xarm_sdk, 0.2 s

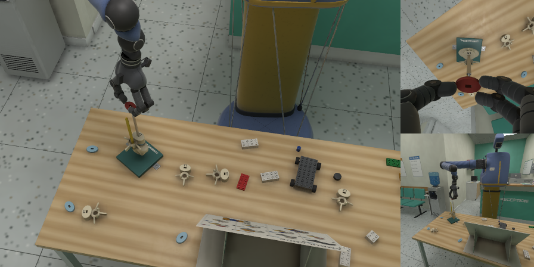R 532 -546 311, 16 -14 -98, 63 77 -1, 33, tips 0 -29 159, 15 29 160, -15 24 159. Base. Camera 1377 -249 1415, -56 -5 -83, -6 100 -1
arm.set_servo_cartesian([531.8, -545.6, 310.5, -179.7, 12.4, 140.7])
arm.set_gripper_position(184)
arm.move_thumb(0.0, -28.9, 158.7)
arm.move_index(15.2, 28.6, 160.1)
arm.move_middle(-15.2, 24.3, 159.2)
base.move(0.0, 0.0, 0.0)

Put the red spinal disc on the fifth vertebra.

arm.set_servo_cartesian([531.5, -544.9, 307.9, -179.4, 11.3, 141.2])
arm.set_gripper_position(101)
arm.move_thumb(0.0, -26.3, 157.6)
arm.move_index(15.2, 25.0, 158.9)
arm.move_middle(-15.2, 23.3, 158.9)
